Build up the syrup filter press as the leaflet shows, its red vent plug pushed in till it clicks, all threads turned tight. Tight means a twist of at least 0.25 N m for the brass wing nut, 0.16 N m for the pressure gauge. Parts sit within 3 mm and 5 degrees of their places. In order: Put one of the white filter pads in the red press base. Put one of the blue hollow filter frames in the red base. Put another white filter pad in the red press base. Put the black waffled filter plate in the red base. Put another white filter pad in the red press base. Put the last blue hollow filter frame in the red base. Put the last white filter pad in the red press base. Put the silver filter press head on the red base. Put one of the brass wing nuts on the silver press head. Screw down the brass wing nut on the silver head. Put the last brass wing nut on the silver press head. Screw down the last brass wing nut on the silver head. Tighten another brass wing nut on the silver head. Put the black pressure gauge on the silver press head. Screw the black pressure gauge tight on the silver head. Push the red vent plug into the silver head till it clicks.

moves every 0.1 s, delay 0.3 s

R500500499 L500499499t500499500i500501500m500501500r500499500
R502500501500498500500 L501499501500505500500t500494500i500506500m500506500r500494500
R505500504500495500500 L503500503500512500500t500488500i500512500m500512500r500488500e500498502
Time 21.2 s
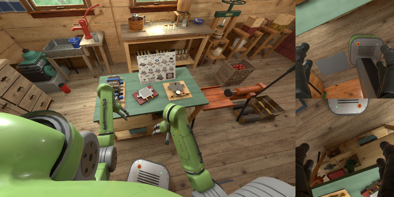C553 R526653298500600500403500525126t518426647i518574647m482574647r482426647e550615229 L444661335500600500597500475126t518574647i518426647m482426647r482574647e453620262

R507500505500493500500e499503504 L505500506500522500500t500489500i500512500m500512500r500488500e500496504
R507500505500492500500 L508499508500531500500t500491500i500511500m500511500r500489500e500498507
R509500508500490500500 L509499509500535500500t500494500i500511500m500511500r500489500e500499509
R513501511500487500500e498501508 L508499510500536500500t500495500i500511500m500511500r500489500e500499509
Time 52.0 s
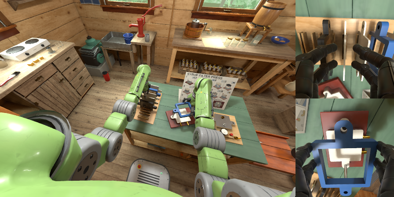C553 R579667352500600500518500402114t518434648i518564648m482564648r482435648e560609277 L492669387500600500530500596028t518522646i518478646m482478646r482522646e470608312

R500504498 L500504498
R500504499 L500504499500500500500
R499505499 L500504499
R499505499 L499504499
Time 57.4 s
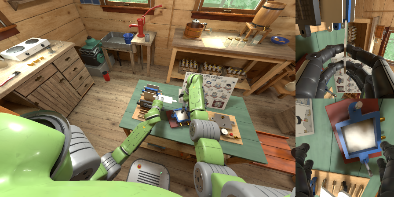C553 R569667363500600500490500400126t518426647i518574646m482574647r482426647e557606287 L522655361527546584514411544000t518507645i518494646m482494646r482507645e452638254

R491484509500507500500 L518511505516502495500
R492486508500506500500 L519510500510502496500
R495491505500504500500 L517507497506501498500
R497495501 L512504496
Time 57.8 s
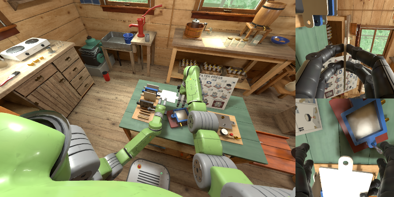C553 R563658370500600500474500404126t518426647i518574646m482574647r482426647e555600293 L530660367531511594504401510000t518507645i518494646m482494646r482507645e454644255

L507501496
hold
hold
hold
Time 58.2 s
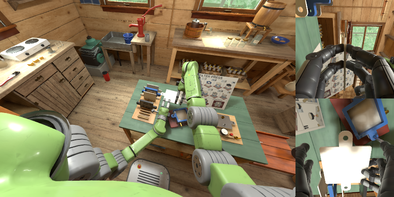C553 R561655373500600500468500405126t518426647i518574646m482574647r482426647e554597296 L537664366533500594500400500000t518507645i518494646m482494646r482507645e458645259

hold
L500500500
hold
L500500500
hold
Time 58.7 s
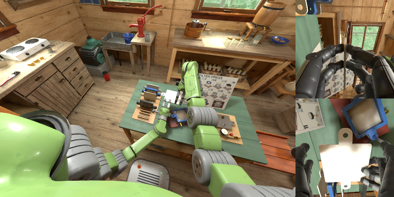C553 R561654373500600500468500405126t518426647i518574646m482574647r482426647e554597296 L538664366533500594500400500000t518507645i518494646m482494646r482507645e459645259

hold
R499500499501501500500
R496503500
R493506500501501499500
R492510501502501499500
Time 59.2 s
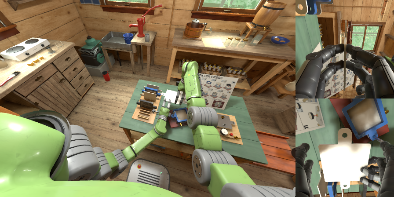C553 R561654373500600500468500405126t518426647i518574646m482574647r482426647e554597296 L538664366533500594500400500000t518507645i518494646m482494646r482507645e459645260

R491514502
R493512501
R496507500501500500500
R499503499
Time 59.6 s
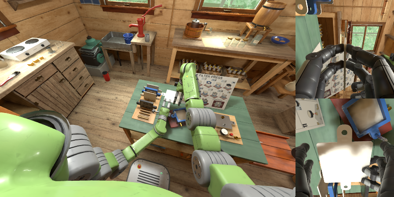C553 R559658374501600501466502406126t518426647i518574646m482574647r482426647e553599295 L538664366533500594500400500000t518507645i518494646m482494646r482507645e459645260

hold
R500499499 Lt500468478i500545460
hold
Rt500503500i500497500m500497500r500503500
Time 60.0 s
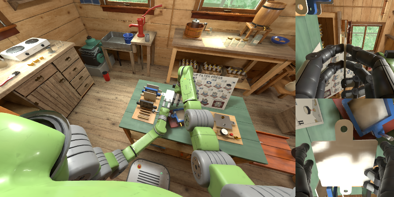C553 R557662374501600502466503406126t518426647i518574646m482574647r482426647e552601295 L538664366533500594500400500000t518507645i518494646m482494646r482507645e459645260

Rt500508500i500491500m500491500r500509500
Rt500511500i500488500m500488500r500511500
Rt500506501i500497501m500498501r500502501
Rt500507503i500487504m500487504r500512504
Rt500517504i500471505m500472505r500528505
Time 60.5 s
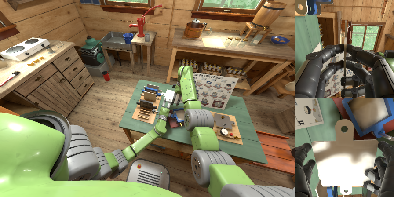C553 R557662374501600502466503406120t518432647i518568647m482568647r482432647e552601295 L538664366533500594500400500000t519507645i518494646m482494646r482507645e459645260

Rt500524503i500460503m500460503r500538503
Rm500462502
hold
hold
